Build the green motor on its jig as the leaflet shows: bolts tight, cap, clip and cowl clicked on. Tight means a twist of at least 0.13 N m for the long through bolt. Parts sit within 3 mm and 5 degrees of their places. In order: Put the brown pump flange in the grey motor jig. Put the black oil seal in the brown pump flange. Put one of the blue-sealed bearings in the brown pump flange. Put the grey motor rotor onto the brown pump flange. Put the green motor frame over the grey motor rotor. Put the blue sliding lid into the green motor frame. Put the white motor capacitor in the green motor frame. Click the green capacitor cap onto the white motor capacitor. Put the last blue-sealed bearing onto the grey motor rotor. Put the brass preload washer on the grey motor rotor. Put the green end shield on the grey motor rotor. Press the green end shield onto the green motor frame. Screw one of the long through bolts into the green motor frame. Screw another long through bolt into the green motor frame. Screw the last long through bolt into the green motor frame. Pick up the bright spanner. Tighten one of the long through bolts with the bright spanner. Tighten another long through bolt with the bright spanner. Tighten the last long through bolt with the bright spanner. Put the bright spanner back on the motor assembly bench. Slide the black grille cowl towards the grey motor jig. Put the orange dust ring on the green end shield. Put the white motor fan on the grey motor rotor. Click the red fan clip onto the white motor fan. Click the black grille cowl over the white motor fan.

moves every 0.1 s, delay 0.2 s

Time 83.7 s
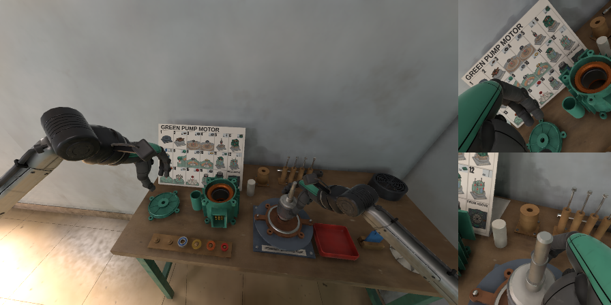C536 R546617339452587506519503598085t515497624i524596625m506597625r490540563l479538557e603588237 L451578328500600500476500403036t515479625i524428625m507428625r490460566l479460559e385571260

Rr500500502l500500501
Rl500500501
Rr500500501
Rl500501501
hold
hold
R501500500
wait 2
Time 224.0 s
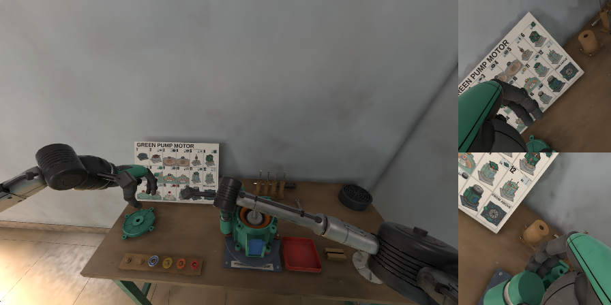C534 R495620340500600500506500600036t516519625i524569625m507569625r490543556l478542551e574575283 L438592330500600500475500403035t515479624i524428625m506428625r490460566l478461560e375558244

R500506500
R501507501
R501506501
R501506501
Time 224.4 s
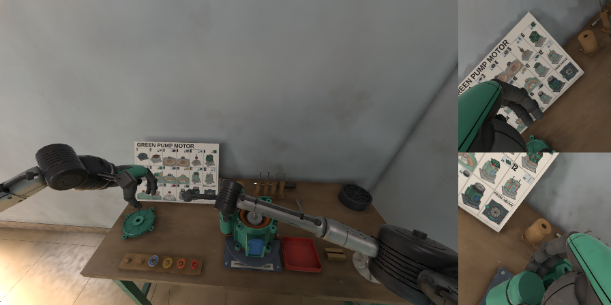C534 R495623340499600500506500600036t516518625i524569625m507569625r490543556l478542551e573576283 L438592330500600500475500403035t515479624i524428625m506428625r490460566l478461560e375558244

R501508501i497478493m498477489
R501510501
hold
R501500501
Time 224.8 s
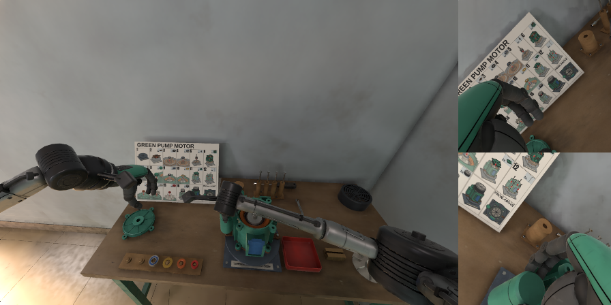C534 R495623341499600501506499600035t515518624i524568625m506568625r490543556l478542551e573576283 L438592330500600500475500403035t515479624i524428625m506428625r490460566l478461560e375558245

hold
R501501502
hold
hold
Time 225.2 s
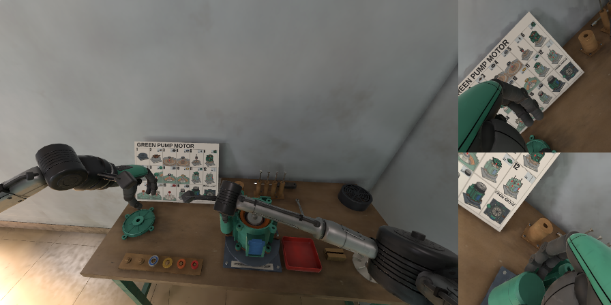C534 R495623340499600500506500600035t515518625i524568625m506568625r490543556l478542551e573576282 L438592330500600500475500403035t515479624i524428625m506428625r490460566l478461560e375558244

hold
Rt502534490i498485496m500484494
R502501501t500510499i499496499m500495499
Rt500499500i500501500m500501500
Rt500499500i500501500
Rt500499500i500502500m500502500
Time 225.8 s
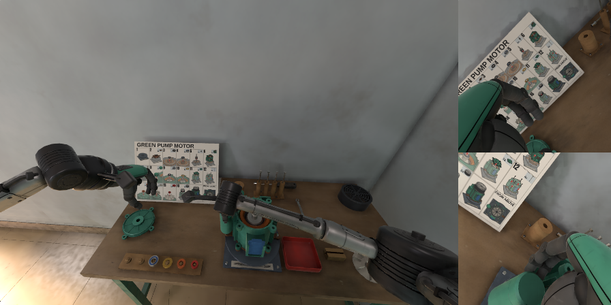C534 R495623340499600500506500600038t515516625i524569626m506568625r490543556l478542551e573576282 L438592330500600500475500403035t515479624i524428625m506428625r490460566l478461560e375558244

Rt500499500i500503500m500502500
Rt500498499i500504500m500504500
Rm500502500
Ri500501500
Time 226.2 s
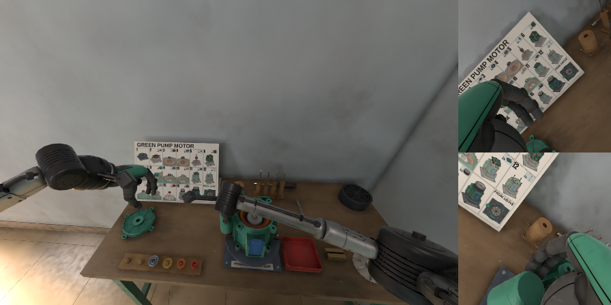C534 R495624340500600500506500600043t515513625i524572626m506571625r490543556l478542551e573576282 L438592330500600500475500403035t515479624i524428625m506428625r490460566l478461560e375558244

Rt500502500i500501500r500499502l500499501
Rt500505501i499500500m500501500r500496504l500500503
Rt500505501r500499505l500499503
R499489500t500505500r500500504
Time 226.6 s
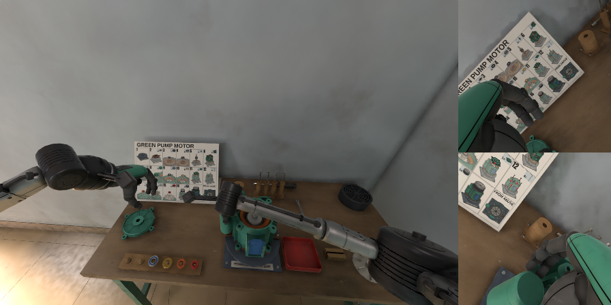C534 R495624340500600500506500600045t515513624i524574626m506572625r490543557l478541552e573576282 L438592330500600500475500403035t515479624i524428625m506428625r490460566l478461560e375558244

R499474499t500505500r500500503l500499502
R498457499t500505499r500500502
R499448499r500500502l501500502e499481512
R505445497t500501500r500500502e504479511
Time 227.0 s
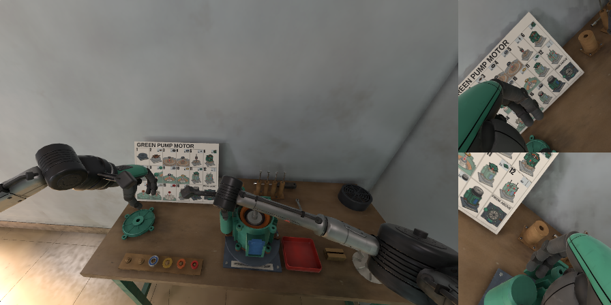C534 R495617340499600500506500600041t515518625i524574626m506573625r490541562l478540555e573575283 L438592330500600500475500403035t515479624i524428625m506428625r490460566l478461560e375558244

R515447495500499500500l500500502e512480507
R530460491r500500502l500500502
R545477487500498499500
R554492484499498499500r500499501
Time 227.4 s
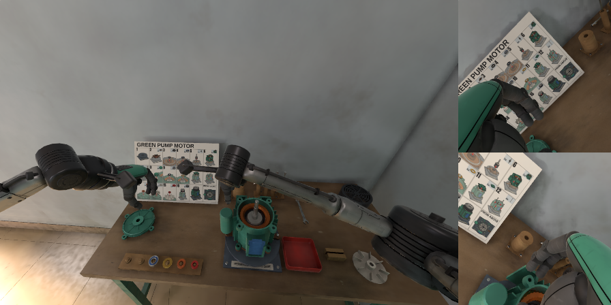C534 R500594338499600501506499600039t515520624i524574626m506573625r490541564l478540557e579567286 L438592329500600500475500403035t515479624i524428625m506428625r490460566l478461560e375558244

R557498483499498500500r500499501l500499501
R557500483499498500500e552493463
R557501483499498499500l501499501
R557500483500498499500
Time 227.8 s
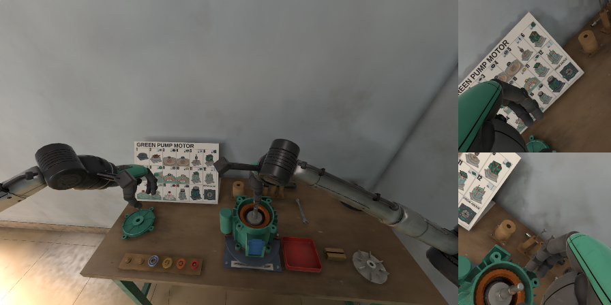C534 R522592332499600501503499600039t515520624i524574626m506573625r490540566l478540559e598566274 L438592330500600500475500403035t515479624i524428625m506428625r490460566l478461560e374558244

R556501483500498500500
R555500483499498500500
R554500484499498500500
R550500485499498499500
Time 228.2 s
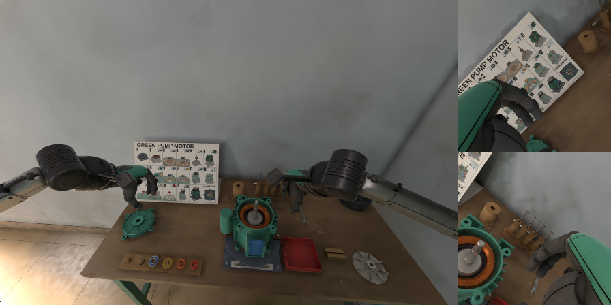C534 R545592326500600501500499600039t515520624i524574626m506573625r490540566l479539559e616559255 L438592330500600500475500403035t515479624i524428625m506428625r490460566l478461560e375558244

R544500487500498499500
R535500490
R527500492500499500500
R517500495
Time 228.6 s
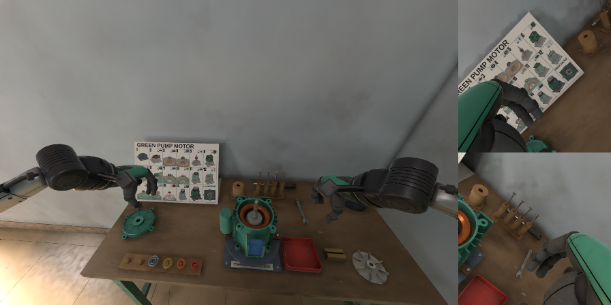C534 R563592321500600501497499600039t515520624i524574626m506573625r490540566l479539559e625548236 L438592330500600500475500403035t515479624i524428625m506428625r490460566l478461560e375558244

R508499498
hold
hold
R500500500
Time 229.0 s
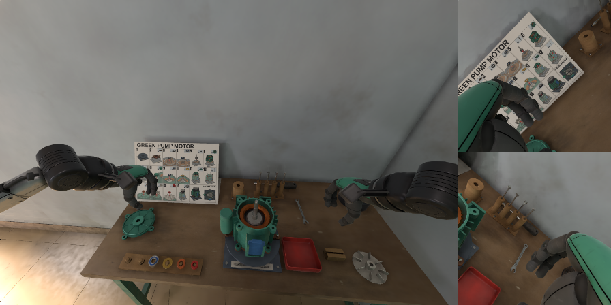C534 R568592319500600501497499600039t515520624i524574626m506573625r490540566l479539559e627544231 L438592330500600500475500403035t515479624i524428625m506428625r490460566l478461560e375558244

hold
Le505516500
Le511531500
Le516539500
Le519537501
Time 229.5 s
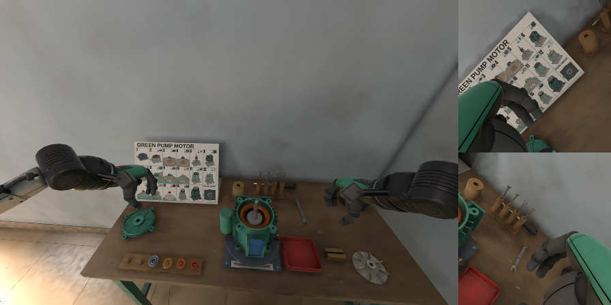C534 R568592319500600500497500600039t515520624i524574626m506573625r490540566l479539559e627543231 L438592330500600500475500403035t515479624i524428625m506428625r490460566l478461560e377564244

Le521536501
Le522533502
Le516522502
hold
